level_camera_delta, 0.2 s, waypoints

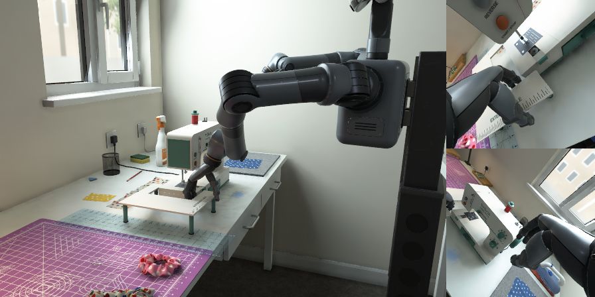R 115 169 1619, -18 98 0, -98 -18 -1, 39, tips 17 19 124, 26 74 125, 6 75 125, -13 40 67. L -61 478 1234, 17 97 -16, 92 -22 -32, 72, tips 17 -2 124, 28 -91 125, 6 -90 124, -17 -93 121. Base. Camera 549, 0 23 97, 100 -1 0

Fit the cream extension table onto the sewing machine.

R500500500500500500501t500500500i500500500m500500500r500500500 L500500500t500499500i500500500m500500500r500502500 B500500500
